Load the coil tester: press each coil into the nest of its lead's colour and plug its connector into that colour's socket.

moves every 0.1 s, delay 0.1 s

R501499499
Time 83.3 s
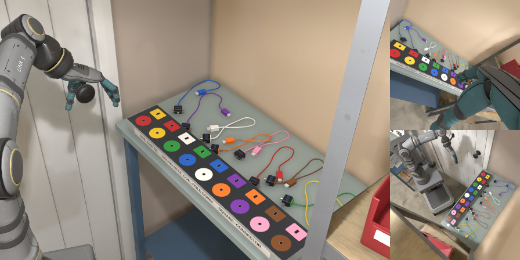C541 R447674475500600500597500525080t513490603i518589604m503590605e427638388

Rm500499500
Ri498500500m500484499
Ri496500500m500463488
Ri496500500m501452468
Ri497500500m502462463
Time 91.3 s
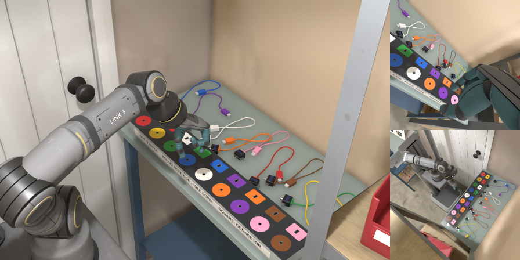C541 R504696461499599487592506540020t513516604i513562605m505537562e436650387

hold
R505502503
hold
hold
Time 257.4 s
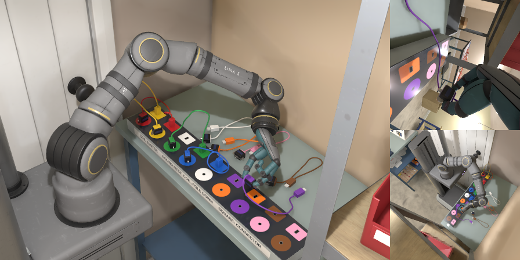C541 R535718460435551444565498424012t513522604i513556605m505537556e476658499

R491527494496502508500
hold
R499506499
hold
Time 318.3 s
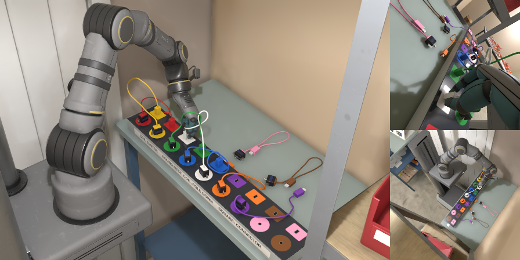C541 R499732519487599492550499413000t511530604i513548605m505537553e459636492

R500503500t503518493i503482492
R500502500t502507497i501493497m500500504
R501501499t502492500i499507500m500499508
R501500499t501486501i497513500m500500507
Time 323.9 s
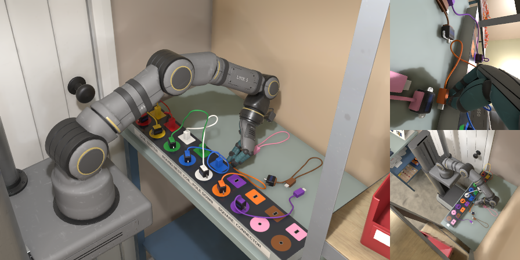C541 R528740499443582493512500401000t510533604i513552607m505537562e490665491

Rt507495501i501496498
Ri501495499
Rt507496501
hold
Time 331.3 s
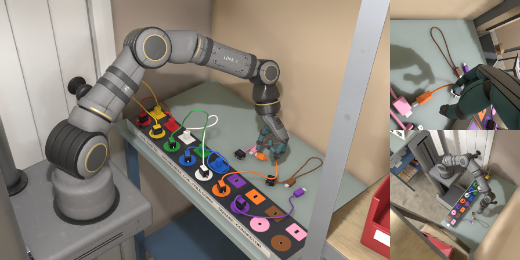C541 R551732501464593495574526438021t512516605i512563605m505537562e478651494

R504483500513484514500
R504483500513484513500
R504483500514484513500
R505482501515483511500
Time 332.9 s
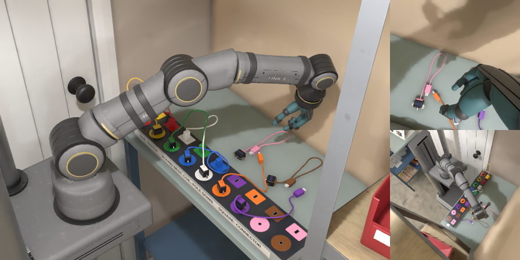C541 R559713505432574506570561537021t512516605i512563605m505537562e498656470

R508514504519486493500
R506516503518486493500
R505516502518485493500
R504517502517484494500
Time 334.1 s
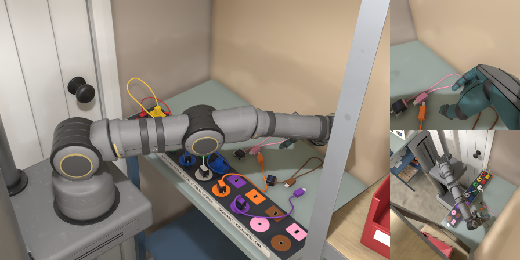C541 R563729507440578517538510592021t512516605i512563605m505537562e507682460

R481516488516483499500
R478514487513485501500
R479510488509487504500e501502494
R483506490505491504500e502495495
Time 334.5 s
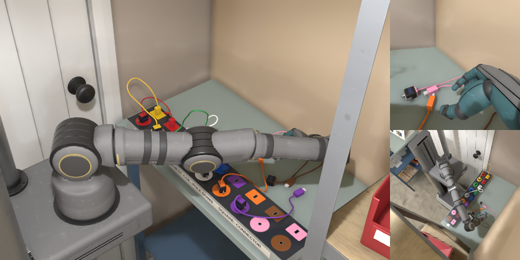C541 R558734504438576520520491598021t512516605i512563605m505537562e507693459

hold
hold
hold
hold
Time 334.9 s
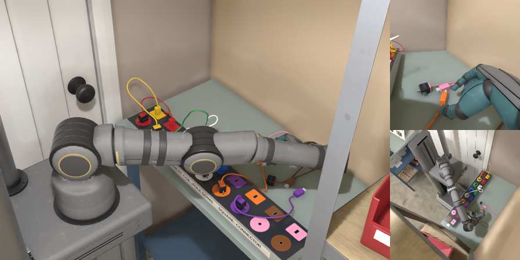C541 R553736502434573518512487598021t512516605i512563605m505537562e507692458

hold
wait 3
R499500501
hold
hold
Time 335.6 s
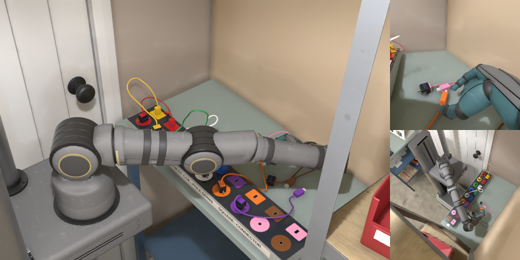C541 R553736502434573518512487598021t512516605i512563605m505537562e507691458

hold
hold
R501499499500504501500
R499498497499508501500
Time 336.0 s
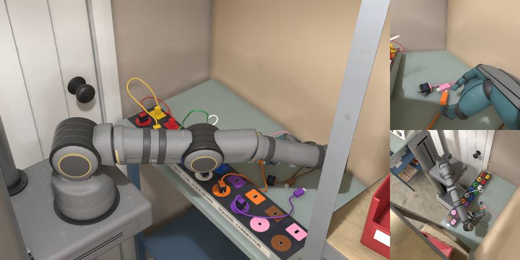C541 R553736502434573518513487598021t512516605i512563605m505537562e508690457

R498497495498514501500
R496498494498519501500
R496498494498522501500
R496499494498523501500
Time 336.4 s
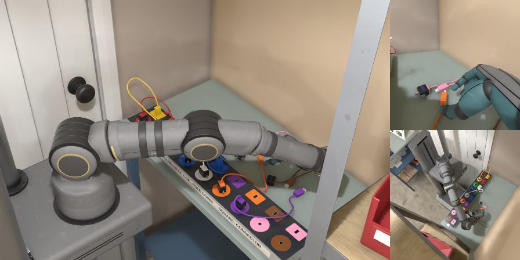C541 R553735501436572526526489596021t512516605i512563605m505537562e507676453

R496499495497523501500
R496499495497523501500
R496499496497523501500e485466484
R496499495498523501500e484469485
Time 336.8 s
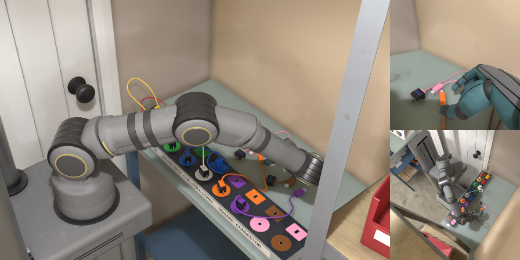C541 R552735500444573540550491586021t512516605i512563605m505537562e504661448

R496499495498523501500
R496499496498524501500
R495500496498524501500
R495500496498524501500
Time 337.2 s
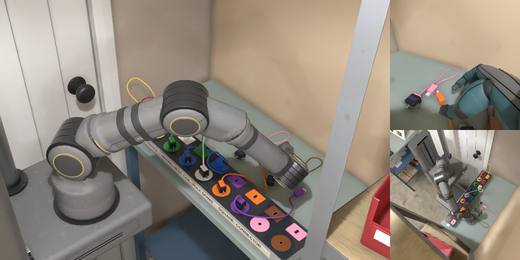C541 R551735499456573552571494570021t512516605i512563605m505537562e498651443

R495500496497523502500
R496500497497523502500
R496500497498523501500
R495501497498523501500
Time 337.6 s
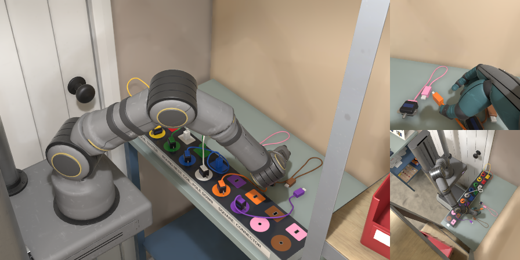C541 R550735498470574560588497548021t512516605i512563605m505537562e493644441

R495501497498523501500
R494501497497522502500
R495501497498519502500
R495502497498515501500
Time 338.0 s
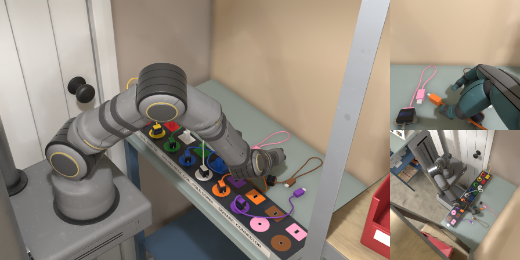C541 R549735497486575564597498523021t512516605i512563605m505537562e488639439

R497501498499510501500
hold
R500500499
hold
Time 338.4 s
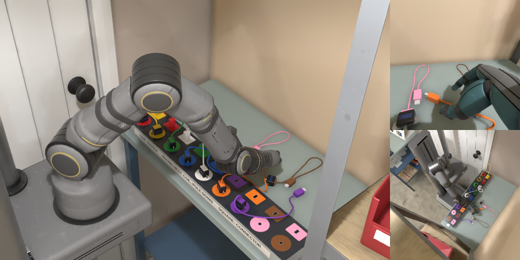C541 R548735496494576565600500510021t512516605i512563605m505537562e486637442

hold
R501502506t500504500i500497500
R501505513501499499500t500506500i500495500
R501510520501498499500i500495500
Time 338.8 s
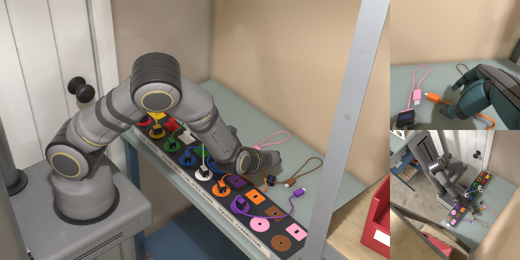C541 R548736497494576565600500509019t512517605i512562605m505537562e486637442

R501514523501498499500t500501500i500499500
R500516519501498500500t501506499i501494499
R500516514t500502500i500498500e513514505
R500513507t501507499i501493499
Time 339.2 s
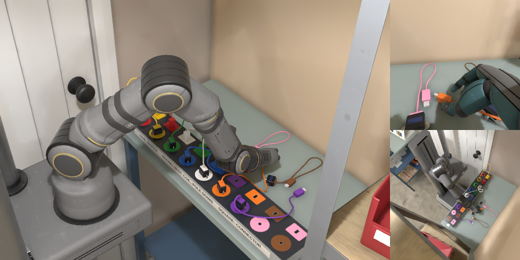C541 R548740504493575566599499511011t513523604i513557605m505537562e490640446

R501509504t500499500i500500501
hold
Ri499502500
R500500500
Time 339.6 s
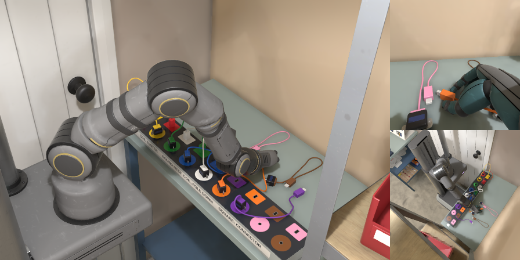C541 R548743505493575566599499512010t513523604i513556606m505537562e493643446

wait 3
Rt499504500i500496500
hold
Rt500504500
Rt500504500i501496500
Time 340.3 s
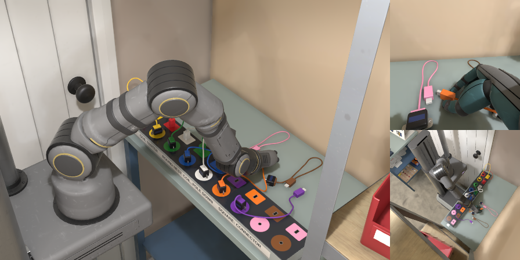C541 R548743505493575566599499512006t513526604i513553605m505537562e493643446

Rt500504500i501496500
hold
Rt499500500i499500500
Rt500504499i500496499
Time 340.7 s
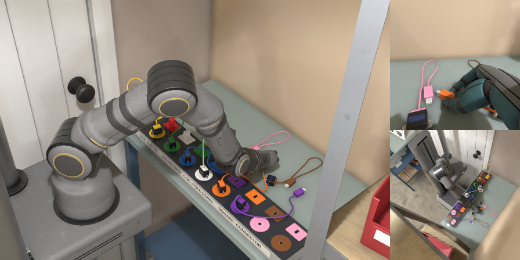C541 R548743505493575566599499512003t513528605i513550605m505537562e493643446

Rt500508497i501492497m500500497
Rt501510497i502490497
Rt500509497i501492497
Rt500505499i501495499m500500497
Rt500504499i500496499
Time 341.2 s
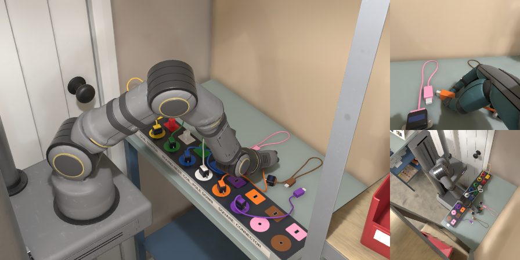C541 R548743505493575566599499512001t513529604i514549605m505537560e493643446

Rm500500497
hold
hold
R508493504
R517484508499501501500
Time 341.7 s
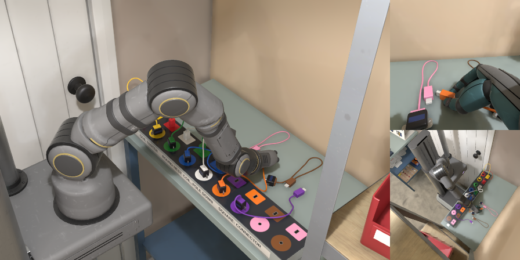C541 R548743505493575566599499512001t513529604i513549605m506537556e493643446

R524472512495502503500
R526463514490504504500
R522459512486507506500
R516459509483509507500
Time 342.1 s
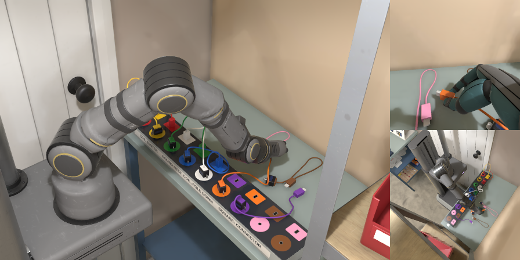C541 R555736508492578562599503510001t513529604i513549605m506537556e491641447

R511461505481509508500e489490494
R507462502480508509500
R503463500480508509500
R500464498480508509500
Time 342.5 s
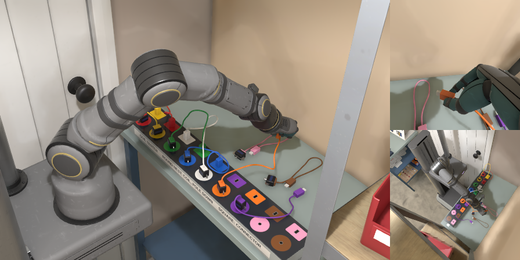C541 R559723510490588546599512499001t513529604i513549605m506537556e487637446

R497466496480509508500
R495469492480510507500
R493475486480510506500t501505498i501494498
R491481480480511506500t501504499i501495499m500500499
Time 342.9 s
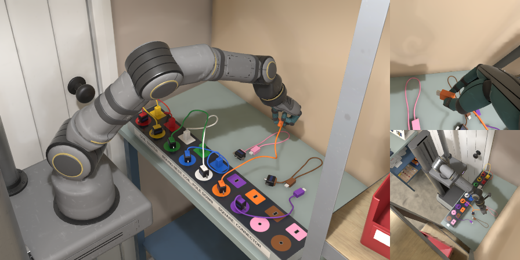C541 R559712508485595526597519485001t513529604i513549605m506537556e485634449

R490488475479511506500t501506498i501494498
R489494472479511506500t500507498i501494498
R489498471479511506500t500508498i501493497m500500498
R489499471480511506500t500509497i501492497
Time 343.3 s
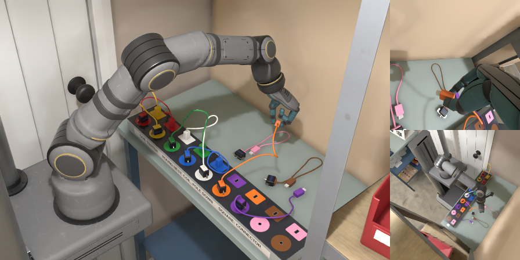C541 R555707500481598506593520469001t513529604i513549605m506537555e483633453

R489500471480510506500t501508498i501493498
R489500470480510506500t501509497i501492497m500501499
R488501471480510507500t501505499i501495499
R489501470480511507500t501503499i501496499m500500501
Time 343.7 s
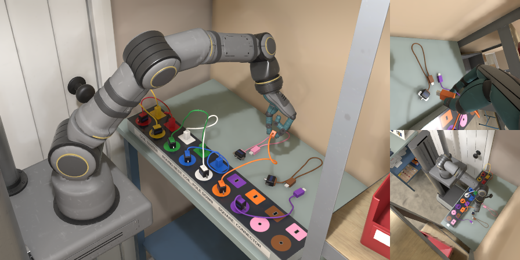C541 R551707490474596487587517453001t513529604i513549605m506537554e483634456

R489501471480511507500
R489501471480510507500m500499502
R489501471480510507500
R489503472480510508500
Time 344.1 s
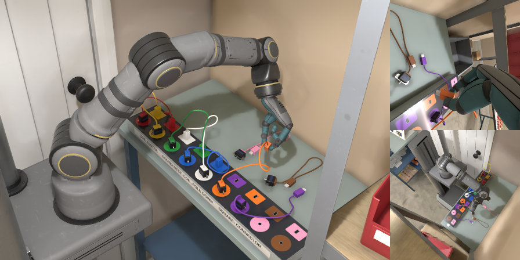C541 R547708480464588470579512440002t513529604i514549605m506537555e486636459

R490508473480511508500
R491515476480510508500
R493528481481509507500
R496540487484508506500
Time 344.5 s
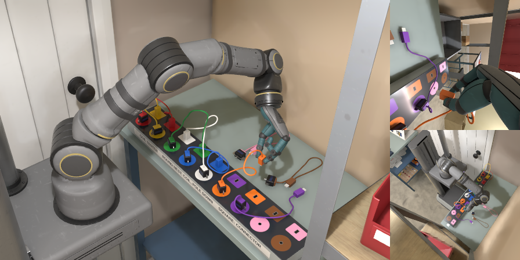C541 R543709470452576456570503429002t513529604i514549605m506537555e490641462

R498544491488506504500
R499540494
R499527497497501501500t500505499i500495498m500500501
Rt500504499i500496498
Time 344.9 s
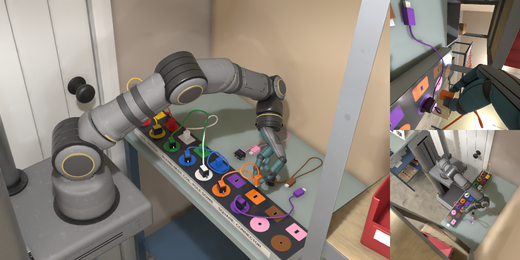C541 R542722466444565449565496424002t513529604i514549605m506537555e497651466

Ri500496499
hold
hold
hold
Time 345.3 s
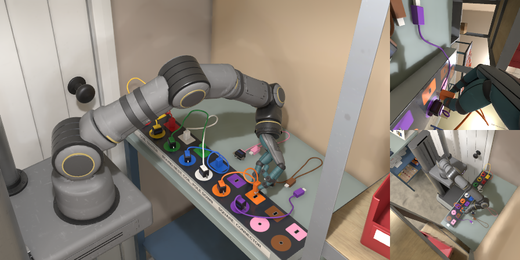C541 R542726466444565448564495424002t513529604i513549605m506537556e498653466

R500503499501500501500
R500507499503499502500
R500510499
R500510499502499502500
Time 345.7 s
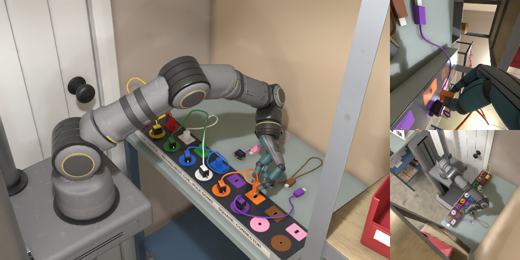C541 R542727466443565449565497424002t513529604i513549605m506537556e498654466

R500508500
R500505500
R500503499
R499502498
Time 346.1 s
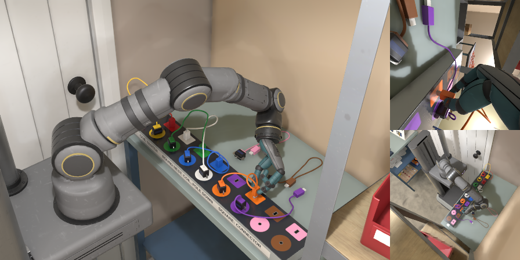C541 R542729466443565450565499424002t513529604i513549605m506537556e499655466

R498501498i501495498
R497500498t502506499i501494498
R499501499i501493498m500500499
R501502501501500499500t502508498i501492498m500501498
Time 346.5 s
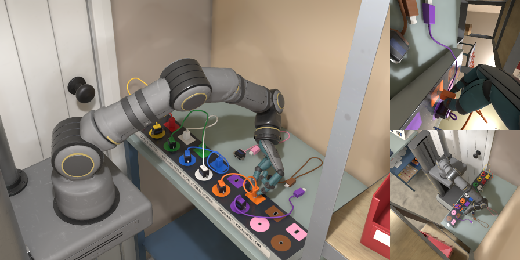C541 R541730465443565450565499424001t512529604i513549605m506537556e499655466

R502501501505502494500t502509497i501491497m500500498
R501500501509503489500i502490496m500500498
R500500499512504485500m500500498
R499499499513504482500
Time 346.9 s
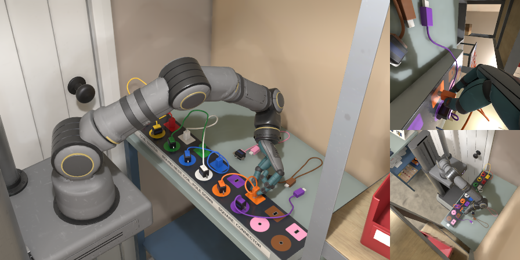C541 R541730465446570453564499423001t512529604i513549605m506537554e498653464

R499499499514505482500i501491497
R499498499514505481500t502507498i500494498
R498498498514505481500t502504499i500497499m500500501
R498498498513505481500m500500502
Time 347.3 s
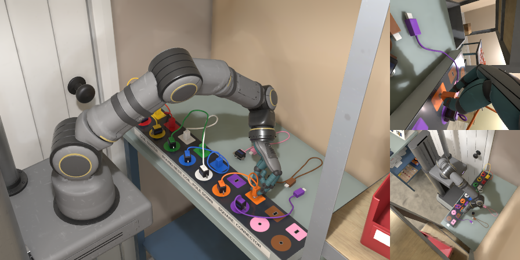C541 R542730465460585468560498420001t513529604i513549605m506537553e493644460

R498498498513505481500t500504499m500500503
R498499498512504483500
R499499499508503488500
R499500499504502493500
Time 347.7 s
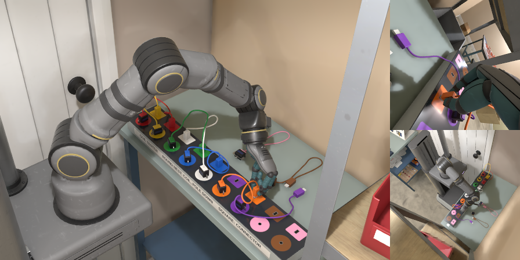C541 R541730465478596483555498417002t513529604i513550605m506537555e486636456

R500500500
hold
hold
hold
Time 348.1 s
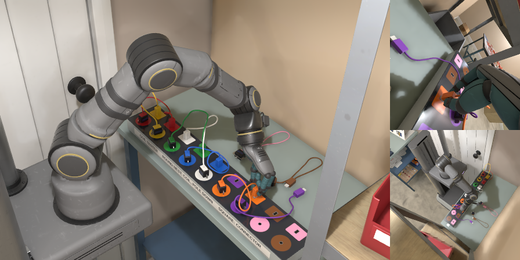C541 R541730465484598487554497416002t512529604i513549605m506537556e485635455

hold
R501500500
R502500500
hold
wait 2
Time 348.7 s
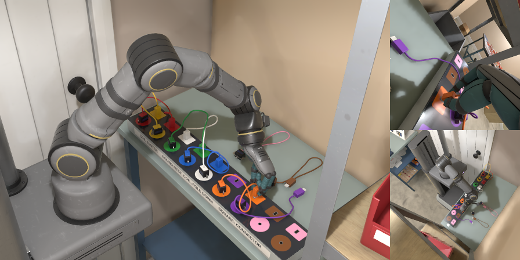C541 R542730465484598487554497416002t512529604i513549605m506537556e485635455

hold
R500501501499500499500t501508498i501493498
R499503501498500496500t501509497i501491497m500500499
R498505502497500494500m500500498
Rt502510497i502490497
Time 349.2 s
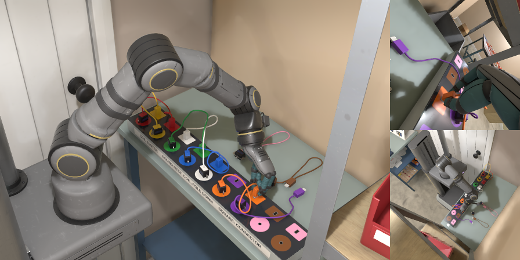C541 R542730465485598486554496416001t512530604i513549605m506537556e485635456

Rt502512496i502488495m500500498
Rt502514495i502485494
Rt503516494i503483493
Rt503518493i503482492
